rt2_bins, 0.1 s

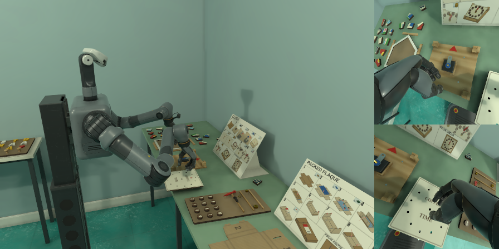R 492 2 115, -40 19 -90, 89 -14 -42, 25, tips 17 26 124, 25 67 125, 6 68 124, -14 68 121. L 499 249 154, -24 -40 -89, -61 -65 45, 18, tips 17 -31 123, 25 -65 124, 6 -67 124, -15 -68 121. Base. Camera 92 -1359 830, 28 90 -32, 95 -30 -2

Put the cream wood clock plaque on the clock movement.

0 127 120 128 134 132 104 186 128 128 128 128 128 128 128 128 128 128 128 128 129 116 125 121 132 140 185 128 128 128 128 128 128 128 128 128 128 128 128 128 128 128
